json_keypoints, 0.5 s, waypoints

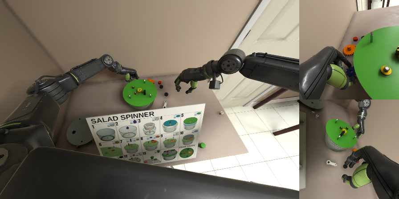R 454 -102 183, 0 0 -100, 36 93 0, 26, tips 15 26 124, 24 67 126, 7 67 126, -10 40 66, -21 39 59. L 572 184 52, -24 -28 -93, -75 66 -1, 16, tips 15 -24 124, 15 -66 125, 6 -44 68, -10 -40 60, -21 -40 55. Base. Head 9 56. Camera 94 11 605, 55 8 -83, 15 -99 0
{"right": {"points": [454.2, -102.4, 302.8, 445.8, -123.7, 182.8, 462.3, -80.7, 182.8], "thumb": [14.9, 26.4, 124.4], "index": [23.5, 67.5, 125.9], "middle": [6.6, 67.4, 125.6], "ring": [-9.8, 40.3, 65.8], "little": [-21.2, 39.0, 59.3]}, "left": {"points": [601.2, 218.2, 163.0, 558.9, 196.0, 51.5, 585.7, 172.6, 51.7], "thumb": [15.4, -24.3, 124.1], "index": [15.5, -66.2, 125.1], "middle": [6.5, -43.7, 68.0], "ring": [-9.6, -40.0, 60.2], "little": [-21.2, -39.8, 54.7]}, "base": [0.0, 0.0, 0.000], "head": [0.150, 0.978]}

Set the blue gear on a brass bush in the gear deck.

{"right": {"points": [454.0, -102.5, 302.8, 445.7, -123.7, 182.8, 462.1, -80.9, 182.9], "thumb": [15.1, 25.9, 124.5], "index": [23.5, 67.6, 125.9], "middle": [6.6, 66.9, 125.6], "ring": [-9.8, 40.3, 65.9], "little": [-21.0, 39.0, 59.7]}, "left": {"points": [613.8, 225.1, 268.5, 576.0, 199.6, 157.0, 591.4, 185.1, 157.1], "thumb": [16.1, -30.6, 123.1], "index": [16.4, -61.0, 124.0], "middle": [6.5, -44.7, 65.0], "ring": [-10.6, -42.7, 57.5], "little": [-21.2, -40.8, 52.7]}}
